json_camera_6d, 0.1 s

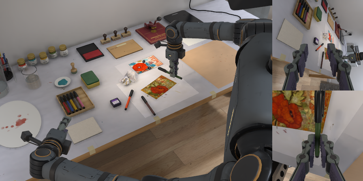R 177 -84 1455, 6 76 65, 57 -56 60, 9. L -241 122 1050, 5 -33 94, 31 -89 -33, 37. Camera 975, -5 -75 -66
{"right": {"position": [0.177, -0.084, 1.455], "rotation": [-0.817, -0.340, 0.466, 0.574, -0.559, 0.598], "gripper": 0.009}, "left": {"position": [-0.241, 0.122, 1.050], "rotation": [-0.950, -0.306, -0.058, 0.308, -0.893, -0.329], "gripper": 0.037}}

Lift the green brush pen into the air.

{"right": {"position": [0.124, -0.060, 1.413], "rotation": [-0.906, -0.288, 0.311, 0.424, -0.601, 0.678], "gripper": 0.000}, "left": {"position": [-0.247, 0.127, 1.052], "rotation": [-0.962, -0.250, -0.111, 0.274, -0.898, -0.345], "gripper": 0.037}}
